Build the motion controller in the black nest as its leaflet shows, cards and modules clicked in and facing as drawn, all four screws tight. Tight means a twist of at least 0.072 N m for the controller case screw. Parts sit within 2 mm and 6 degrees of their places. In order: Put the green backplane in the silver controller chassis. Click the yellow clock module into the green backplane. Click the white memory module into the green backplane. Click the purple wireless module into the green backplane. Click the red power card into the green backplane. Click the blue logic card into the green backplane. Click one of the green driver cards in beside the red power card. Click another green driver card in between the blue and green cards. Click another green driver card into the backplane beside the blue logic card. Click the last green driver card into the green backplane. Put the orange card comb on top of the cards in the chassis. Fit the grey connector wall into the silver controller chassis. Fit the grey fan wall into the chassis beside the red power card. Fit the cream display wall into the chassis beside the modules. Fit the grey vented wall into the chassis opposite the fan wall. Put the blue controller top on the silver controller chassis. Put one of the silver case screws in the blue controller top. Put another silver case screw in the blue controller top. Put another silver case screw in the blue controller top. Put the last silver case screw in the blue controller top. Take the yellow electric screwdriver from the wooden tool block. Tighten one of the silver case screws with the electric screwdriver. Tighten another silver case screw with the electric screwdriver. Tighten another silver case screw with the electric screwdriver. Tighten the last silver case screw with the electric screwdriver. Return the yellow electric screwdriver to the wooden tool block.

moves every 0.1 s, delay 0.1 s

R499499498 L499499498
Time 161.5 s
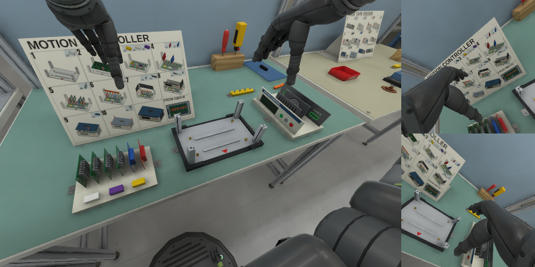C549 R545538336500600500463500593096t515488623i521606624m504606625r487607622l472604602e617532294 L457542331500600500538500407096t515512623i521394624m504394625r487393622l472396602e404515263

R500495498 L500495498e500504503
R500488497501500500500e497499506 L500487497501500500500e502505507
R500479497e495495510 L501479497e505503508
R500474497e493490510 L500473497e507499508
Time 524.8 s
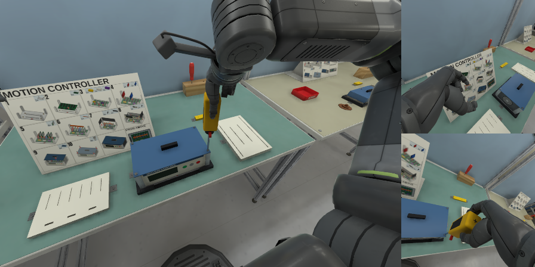C545 R510557333499600503503497600036t515521624i523572625m506573625r489543556l478542551e588515315 L378550322564577503505500400030t515485624i515422626m506456574r490460566l478462559e369541228

hold
hold
R502504500
hold
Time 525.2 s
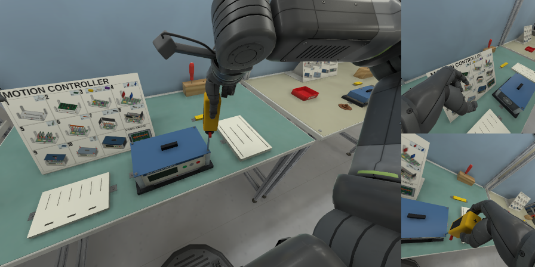C545 R510557333499600503503497600036t515521624i523572625m506573625r489543556l478542551e588515315 L378550322564577503505500400030t515485624i515422626m506456574r490460566l478462559e369541228

hold
hold
R502505499
hold
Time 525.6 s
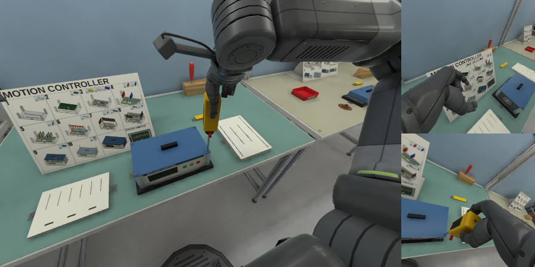C545 R510557333499600503503497600036t515521624i523572625m506573625r489543556l478542551e588515315 L378550322564577503505500400030t515485624i515422626m506456574r490460566l478462559e369541228

hold
hold
hold
hold
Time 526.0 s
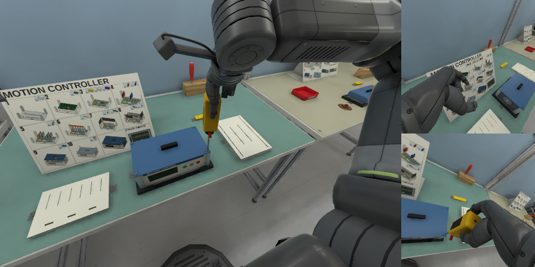C545 R510557333499600503503497600036t515521624i523572625m506573625r489543556l478542551e588515315 L378550322564577503505500400030t515485624i515422626m506456574r490460566l478462559e369541228

hold
R501504500
hold
hold
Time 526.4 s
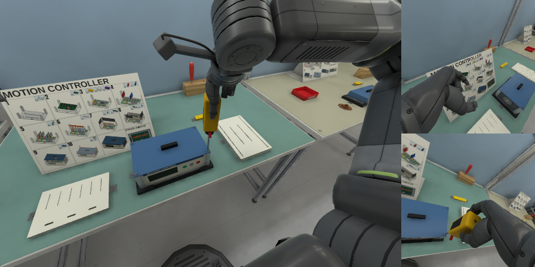C545 R510557333499600503503497600036t515521624i523572625m506573625r489543556l478542551e588515315 L378550322564577503505500400030t515485624i515422626m506456574r490460566l478462559e369541228

R502504500
hold
hold
hold
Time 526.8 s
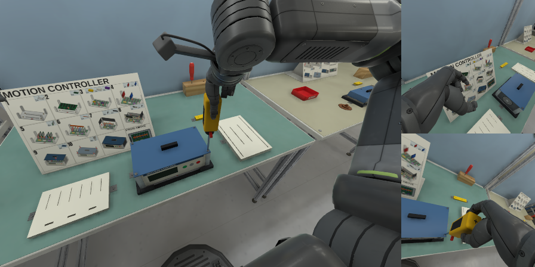C545 R510557333499600503503497600036t511521624i524571625m506574625r489543556l478542551e588515315 L378550322564577503505500400030t515485624i515422626m506456574r490460566l478462559e369541228

Rt508528493m499484495
Rt511527493i499490498
Rt513527493i499492498m498485495
Rt515526494m498486496
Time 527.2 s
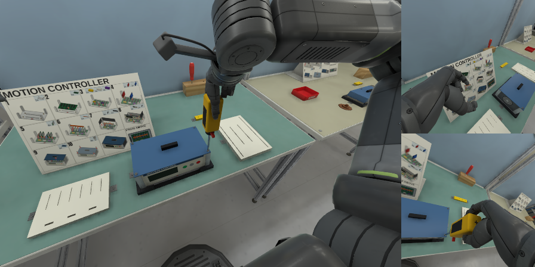C545 R509557333499600503502497600036t506520624i525568625m507574625r489544556l478542551e589515315 L378550322564577503505500400030t515485624i515422626m506456574r490460566l478462559e369541228

Rt517525494i498494499
Rt518524495i498495499m498487496
R503502500t519523495
R503499500m497488496
R503498500500498500500t518522495i498495499m497487496
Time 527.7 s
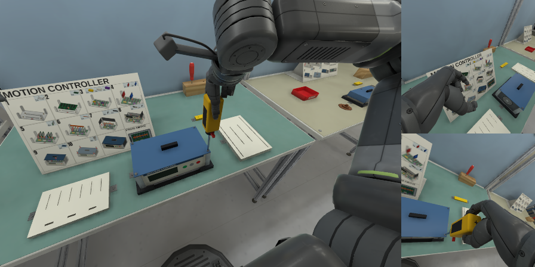C545 R510557333499600503501497600036t507520624i524569625m507574625r489543556l478542551e589515314 L378550322564577503505500400030t515485624i515422626m506456574r490460566l478462559e369541228

R503498500500492500500
R503498500500488500500t518523495
R502499501500487500500t517524494i499493498
R501498501500486500500t516526493i499492498m499487496
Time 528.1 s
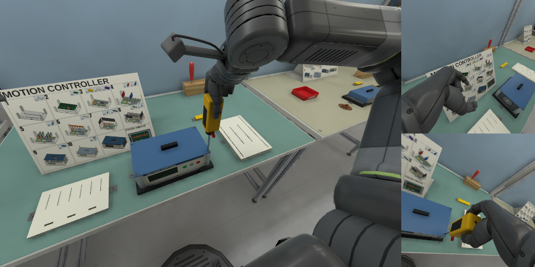C545 R510557333499600502483497599037t513520624i524570625m505573625r489543556l478542551e593519314 L378550322564577503505500400030t515485624i515422626m506456574r490460566l478462559e369541227

R500497500500486500500t515527492i499491498
R500496500500488501500t512529491i498489497m499487495e510505495
R500495500500491501500i498488497
R500495500501494500500t506528492i498487497
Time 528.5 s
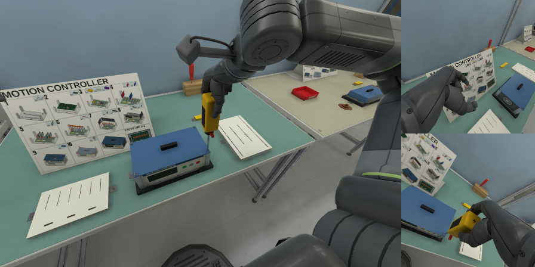C545 R510557333499600502465498594036t520521624i523572625m505572625r489543556l478542551e598522312 L378550322564577503505500400030t515485624i515422626m506456574r490460566l478462559e369541227

R500495499501494500500t505529492m500488496
R500495499500494501500t503528492
R501495500500494501500t502526493m501489497
R501495499500496501500t500524494i500487497m500490497
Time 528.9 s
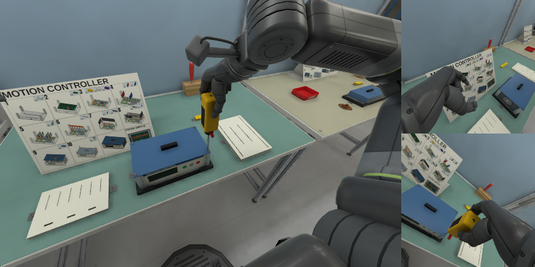C545 R509557333498600502456497590036t522521624i522573626m505571625r489543556l478542551e600524312 L378550322564577503505500400030t515485624i515422626m506456574r490460566l478462559e369541227

R501497498500498500500t498523494m500491497
Rt497521494i500488497m500492497
Rt497520495i499489497
Rt498521495
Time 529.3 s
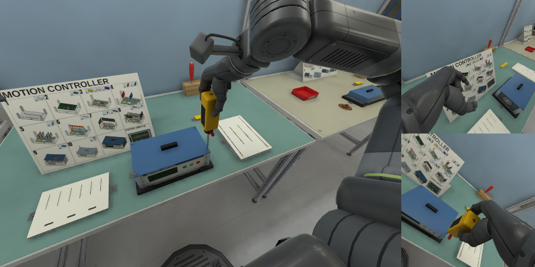C545 R509556333498600502455497589036t520521624i523572625m505572625r489543556l478542551e600524312 L378550322564577503505500400030t515485624i515422626m506456574r490460566l478462559e369541227

R501496499t499525493i499487497m500489496
R501489499t499527492i499486497m500488496
R501482499t499528492
R501480499
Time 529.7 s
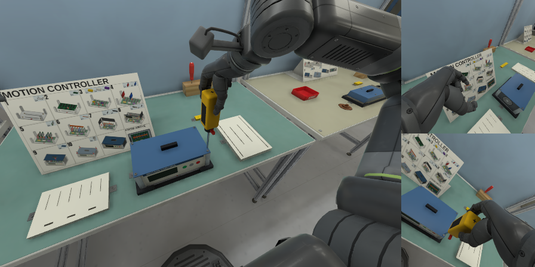C545 R509553333498600502455497589036t518521625i523572625m505572625r489543556l478542551e599523311 L378550322564577503505500400030t515485624i515422626m506456574r490460566l478462559e369541227

R501483498
R501490499t499527492i500487497
hold
Rt499525493i500488497m500489496
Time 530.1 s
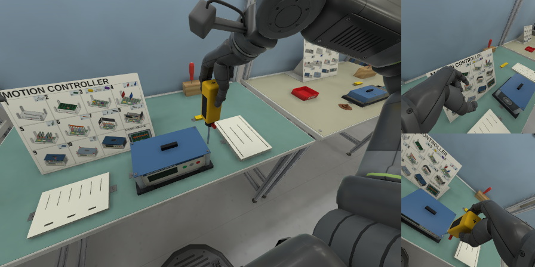C545 R509549333498600502455497589036t517521624i524572625m505572625r489543556l478542551e599522311 L378550322564577503505500400030t515485624i515422626m506456574r490460566l478462559e369541227

hold
hold
B504499500
B513496500
